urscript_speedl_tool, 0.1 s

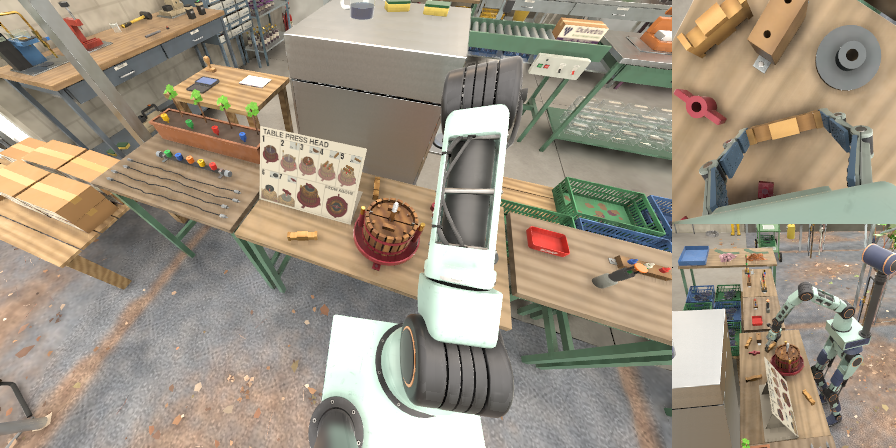R 425 731 455, 20 97 11, 47 0 -88, 113. Base. Camera 1540, 0 82 57, 100 0 0

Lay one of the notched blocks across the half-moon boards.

speedl(in_tool([0.025, 0.000, -0.105, 0.06, 0.00, -0.26]), a=5)
rq_move(64)
set_base([0.000, 0.000, 0.00])
